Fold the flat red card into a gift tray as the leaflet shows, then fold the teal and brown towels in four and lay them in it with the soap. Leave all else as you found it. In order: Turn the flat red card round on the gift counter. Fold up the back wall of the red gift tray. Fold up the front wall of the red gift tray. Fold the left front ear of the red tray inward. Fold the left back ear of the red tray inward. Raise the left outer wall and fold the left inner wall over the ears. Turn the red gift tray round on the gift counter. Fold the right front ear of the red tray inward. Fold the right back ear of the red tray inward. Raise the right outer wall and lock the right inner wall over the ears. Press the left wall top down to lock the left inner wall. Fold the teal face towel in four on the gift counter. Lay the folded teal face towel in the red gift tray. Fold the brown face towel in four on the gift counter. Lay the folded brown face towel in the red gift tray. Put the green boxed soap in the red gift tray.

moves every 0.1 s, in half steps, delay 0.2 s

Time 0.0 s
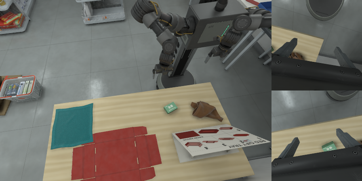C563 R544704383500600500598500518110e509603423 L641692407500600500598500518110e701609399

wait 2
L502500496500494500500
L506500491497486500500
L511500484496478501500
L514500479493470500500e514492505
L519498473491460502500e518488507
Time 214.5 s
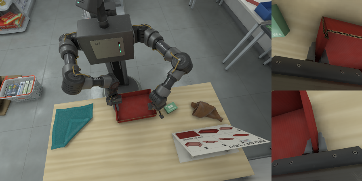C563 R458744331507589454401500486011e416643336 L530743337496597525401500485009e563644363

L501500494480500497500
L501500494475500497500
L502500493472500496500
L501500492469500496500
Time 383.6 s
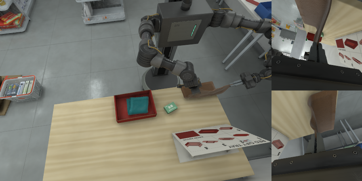C563 R605707356553584513486493599003e513637374 L668708365414550491514506401003e733649436

R499508541480500497500 L498504540480500497500
R498510540479500496500 L498506540480500497500
R498510537479500496500e490494503 L499510538479500496500
R499512538479500496500 L499512538479500496500
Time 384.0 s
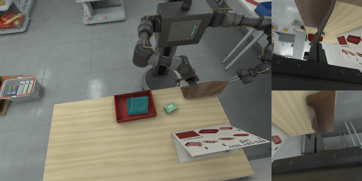C563 R605709364555584501486508599003e507637374 L667710373415550483515492401003e738650446

R499512538479500499500 L501512537479500496500
R499514538479500499500 L501512537479502499500
R499514538479500496500 L499512538479502499500
R498514540479500496500 L498514540479500496500
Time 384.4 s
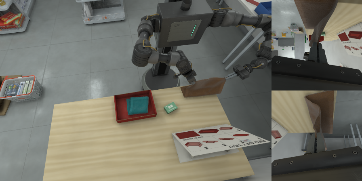C563 R605712373557581486486526596003e507637374 L667712382416548475514474404003e743654459

R495512539480500497500 L496512538479500496500
R495510536482500499500 L497510535482500496500
R497508532483500498500 L497510532486500498500
R498508527486500498500 L498508527487500500500
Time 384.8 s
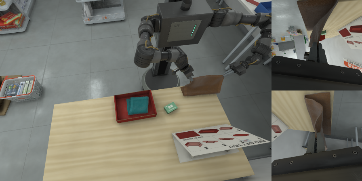C563 R604714381558577476487538592003e509638374 L667715389417546469513461409003e744656468

R497508522489500498500 L499506521489500498500
R498506517492500499500 L498504517490500497500
R498504514493500498500 L497504515492500499500
R498502511494500499500 L497502510
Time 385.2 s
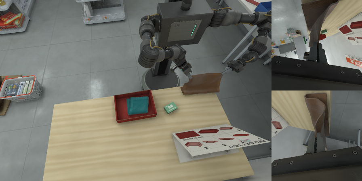C563 R604716386560574469487547587003e516638373 L667716395418544464513453413003e745659475

L499502506497500500500
R498502501
hold
hold
